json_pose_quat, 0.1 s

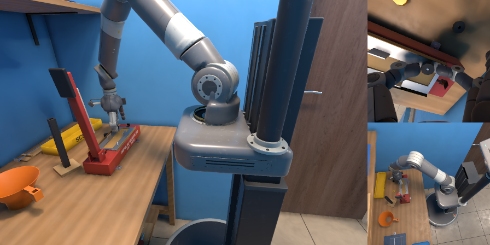R 532 -253 79, 0 0 -100, 34 -94 0, 27, tips 0 -27 157, 30 112 167, 0 24 159, -30 113 166. Base. Camera 85 561 511, 11 -90 -43, -99 -12 -1
{"arm": {"position": [0.532, -0.253, 0.079], "rotation": [0.000, 0.985, 0.174, 0.000], "gripper": 0.027, "thumb": [0.000, -0.027, 0.157], "index": [0.030, 0.112, 0.167], "middle": [0.000, 0.024, 0.159], "ring": [-0.030, 0.113, 0.166]}, "base": [0.000, 0.000, 0.000]}

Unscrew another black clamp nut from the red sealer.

{"arm": {"position": [0.531, -0.253, 0.079], "rotation": [0.000, 0.999, -0.055, 0.000], "gripper": 0.026, "thumb": [0.000, -0.025, 0.158], "index": [0.030, 0.122, 0.159], "middle": [0.000, 0.022, 0.160], "ring": [-0.030, 0.122, 0.159]}}
